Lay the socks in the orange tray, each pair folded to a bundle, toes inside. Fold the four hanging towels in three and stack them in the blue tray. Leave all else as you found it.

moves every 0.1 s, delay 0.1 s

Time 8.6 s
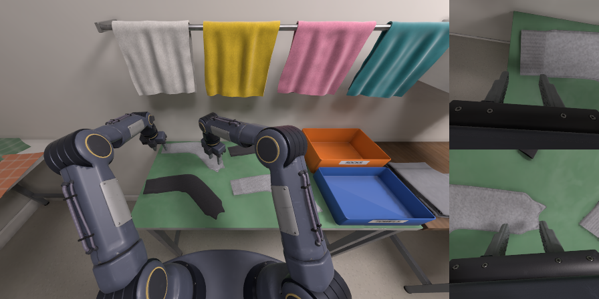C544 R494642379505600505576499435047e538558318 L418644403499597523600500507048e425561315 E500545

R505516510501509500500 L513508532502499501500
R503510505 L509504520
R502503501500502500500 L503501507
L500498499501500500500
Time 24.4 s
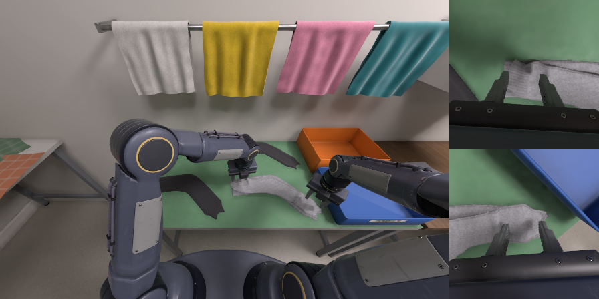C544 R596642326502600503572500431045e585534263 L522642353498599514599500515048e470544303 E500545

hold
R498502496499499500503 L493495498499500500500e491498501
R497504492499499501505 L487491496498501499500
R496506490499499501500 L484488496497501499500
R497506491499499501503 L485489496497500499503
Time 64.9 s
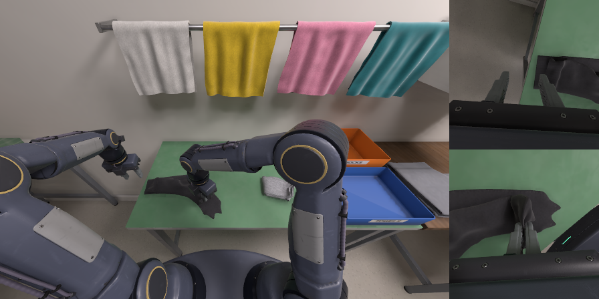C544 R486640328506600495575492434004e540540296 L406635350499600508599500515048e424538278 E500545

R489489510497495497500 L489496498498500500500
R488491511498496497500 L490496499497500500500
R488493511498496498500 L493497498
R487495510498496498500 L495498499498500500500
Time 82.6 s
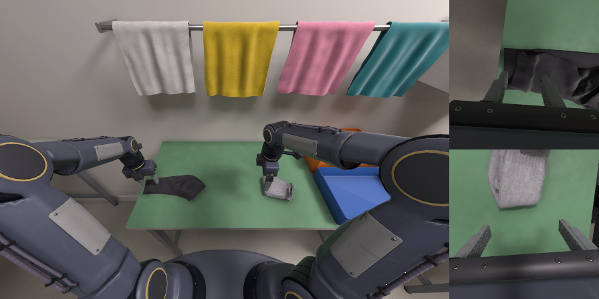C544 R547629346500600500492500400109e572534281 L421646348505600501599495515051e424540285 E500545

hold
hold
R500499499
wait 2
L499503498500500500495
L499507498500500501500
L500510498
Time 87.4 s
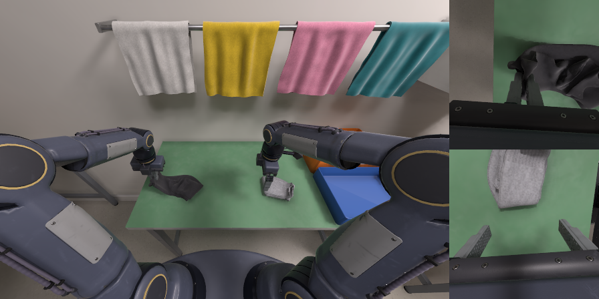C544 R546629346500600500492500400109e572534281 L429637349489599500599511505007e430537283 E500545

L517486499500506505500
L518490500500506505500
L518493500500506504500
L517497499500506504500
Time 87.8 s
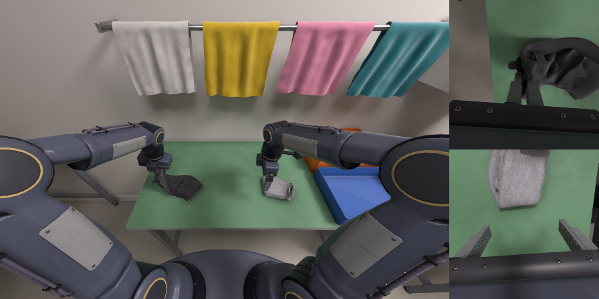C544 R546629346500600500492500400109e572534281 L436631349481598501598519496007e432536281 E500545

L516499498500506504500
L517501497500506504500
L517502497501506504500
L518503497501506504500
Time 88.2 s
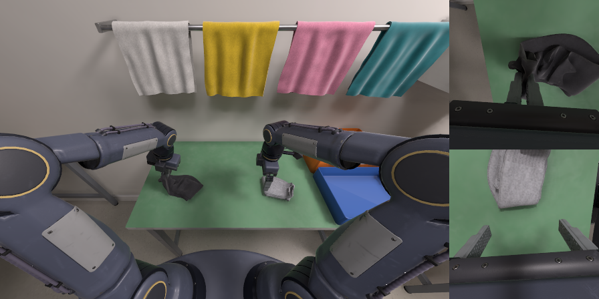C544 R546629346500600500492500400109e572534281 L443630349476597503596524488007e434536282 E500545

L517504496501506503500
L517504496501505503500
L516504496501505504500
L516505496500506504500
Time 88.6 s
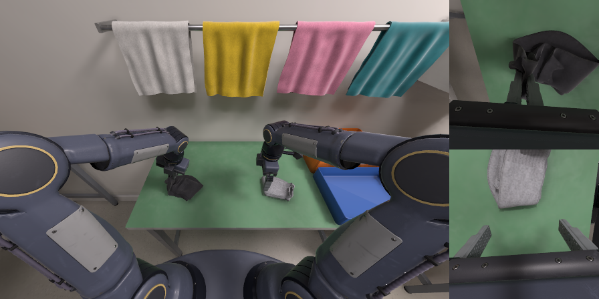C544 R546629346500600500492500400109e572534281 L450632348471596507594530480007e437535284 E500545

L515505496501506504500
L514506496501505503500
L513507496501504503500
L513508496501504503500
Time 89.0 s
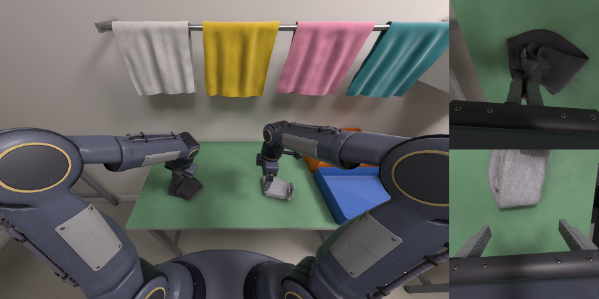C544 R546629346500600500492500400109e572534281 L456635347466594510590535474007e440536286 E500545

L512509497501504503500e506503510
L511510496501503502500
L510512496501503502500
L510512497501504503500
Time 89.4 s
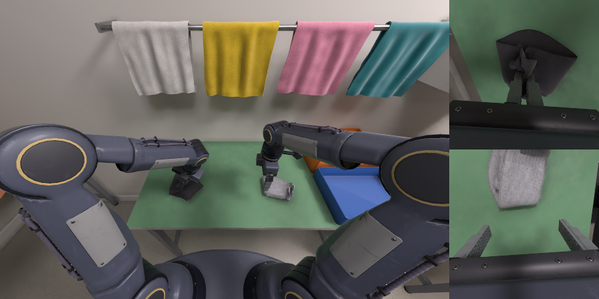C544 R546629346500600500492500400109e572534281 L461639345463592513587539469007e443537290 E500545

L510512497501504503500
L506508497
hold
hold
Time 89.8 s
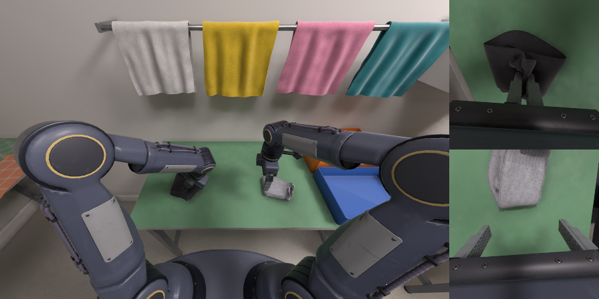C544 R546629346500600500492500400109e572534281 L465643344461591516584542466007e448538293 E500545

hold
hold
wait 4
L502504499498500496503
L504508499497500492511
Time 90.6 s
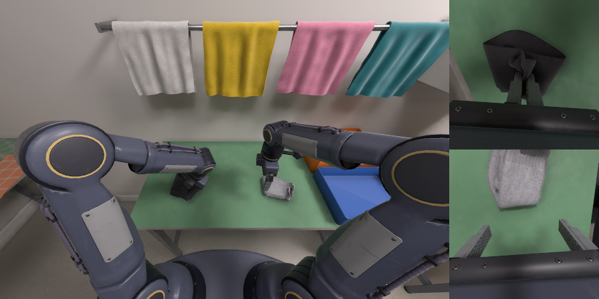C544 R546629346500600500492500400109e572534281 L465644344461591516584542466007e447538293 E500545

L503508499497500491500
L503503498498500494519
L503501498498500495500
L504500498498500495511
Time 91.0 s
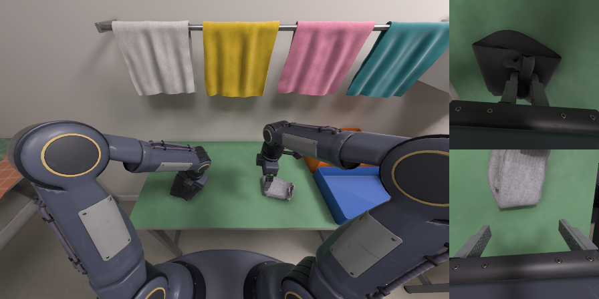C544 R546629346500600500492500400109e572534281 L467646344471595512588531464025e445538294 E500545

L505500497498500494500
L507500496498500494503
L510500495497500494500
L512500494497500493500
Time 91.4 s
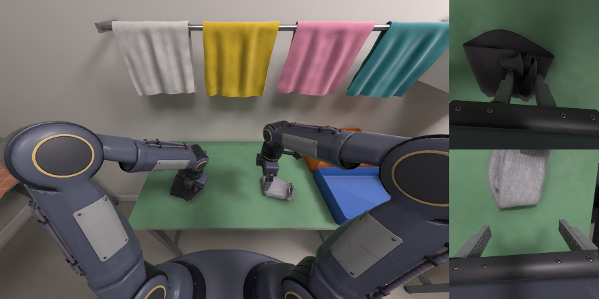C544 R546629346500600500492500400109e572534281 L469646343479597509590523464032e442538293 E500545

L513501493497500493500
L514501493497500493500
L513500494497500493500
L511499495498501493504
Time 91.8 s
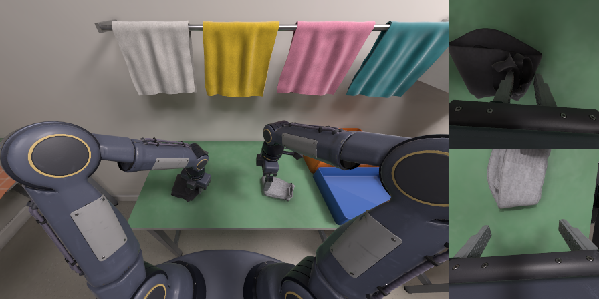C544 R546629346500600500492500400109e572534281 L475647341489599504592512463032e441539293 E500545

L507494496498503494500
L503487497498506495508
L500478499498507496500
L499474499498507496500
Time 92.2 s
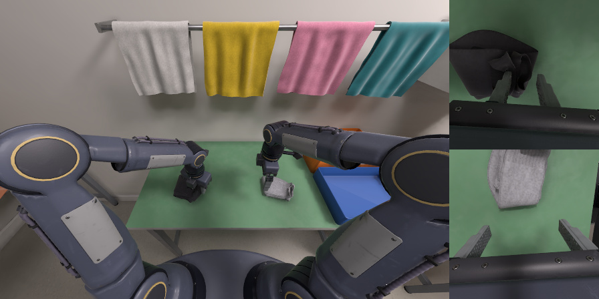C544 R546629346500600500492500400109e572534281 L477643340497600502590504457040e438538292 E500545

L500481499
L500492499
hold
hold
hold
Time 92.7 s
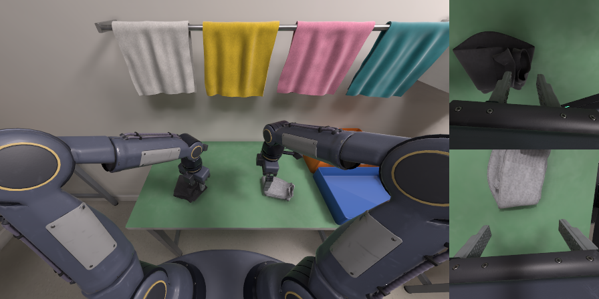C544 R546629346500600500492500400109e572534281 L477637340500600500588500453040e435537288 E500545

R503501499500501500500 L497500501500508500505
R507503500500502500496 L494500502500516500510
R510505500500503500500 L492500503500519500500
R510505499500502500494 L493499502500519500515
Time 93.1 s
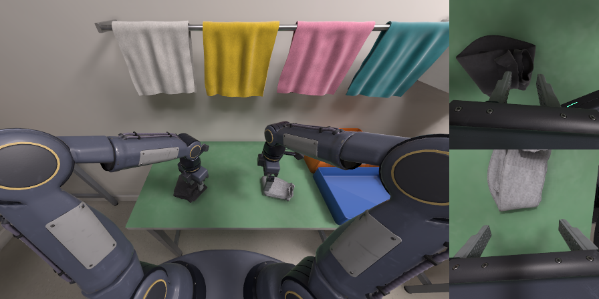C544 R548630346500600500490500400109e572534281 L475637340500600500581500441040e435538288 E500545

R509504499500502500500 L493500502500519500500
R509504499501502500500 L492500502500520500505
R509504500501502500500 L492500502500519500500
R510504499500502500496 L493500502500519500505
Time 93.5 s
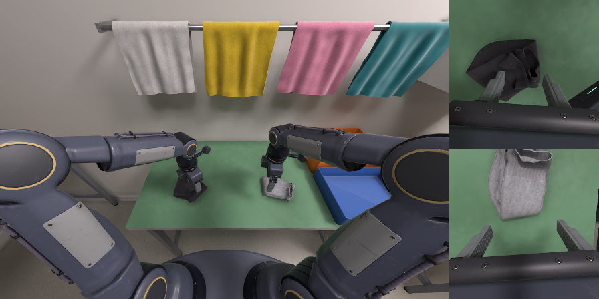C544 R552632346500600500487500401103e573534281 L472638342500600500561500421060e432538288 E500545

R510504499500502500500 L493500502500519500500
R509504499500502500500 L493500502500519500505
R509504500500502500500 L493500502500519500500
R510504500500503500496 L492500503500519500505
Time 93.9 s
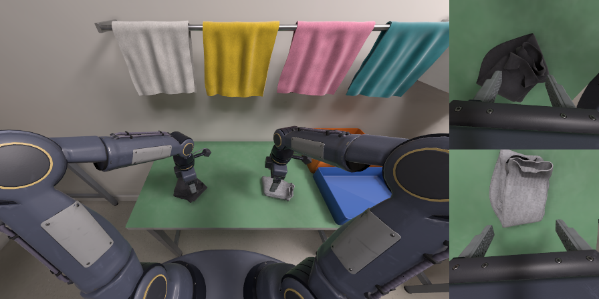C544 R556634346500600500484500401099e574534281 L469638343500600500537500407070e430539288 E500545

R509504500 L492500503500518500500
R509504499500502500500 L492500502501519500505
R509504499500502500500 L493500502501519500500
R510504499500502500496 L493500502500519500505
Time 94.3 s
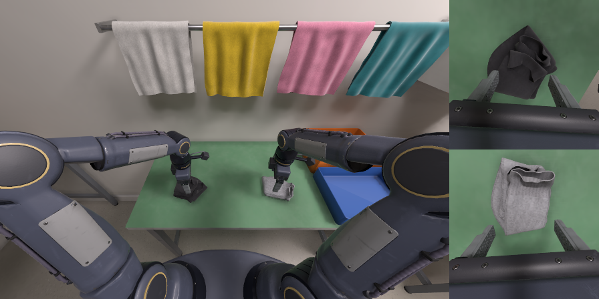C544 R560636346500600500481500402095e574534282 L466638344500600500510500400080e428540288 E500545

R509504499500502500500 L493500502500519500500
R509504499500503500500 L493500502500519500505
R509504499 L492500502500519500500
R509504500500502500500 L493500502500518500500
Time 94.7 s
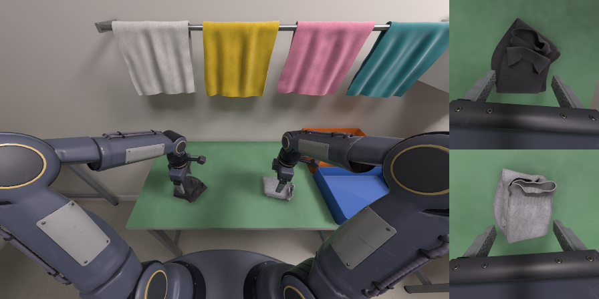C544 R564638346500600500477500403091e575535282 L463638345500600500482500402090e426540288 E500545

L496500501500511500500
R502500499
hold
hold
R499502498500501500491 L499502500500499500493
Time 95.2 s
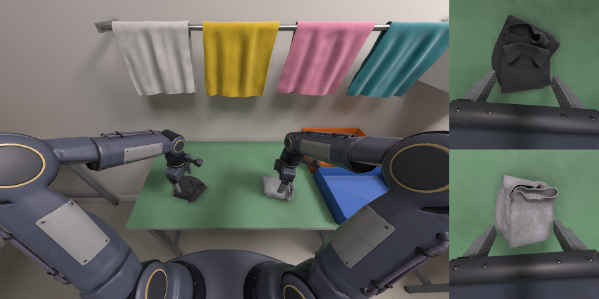C544 R566639346500600500476500403091e575535283 L462638346500600500469500405090e425541288 E500545

R499505496500501500484 L498505501500499500485
R499507495500502500500 L498507501500499500500
R499508496501502500476 L499507500501498500478
R499508497 L499508500
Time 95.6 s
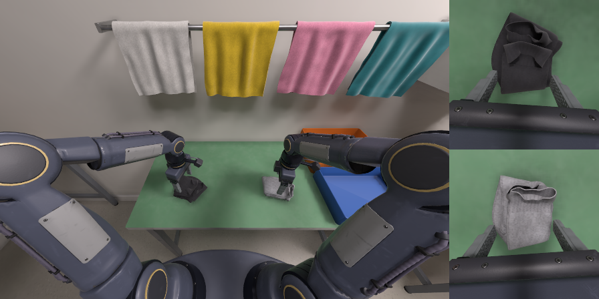C544 R565640345500600500475499403091e575535283 L461640347500600500470500405077e425542290 E500545

R500508498500501500500 L499508500500498500500
R500509499 L499509500
R500509499 L500509499
R500510499 L500510499
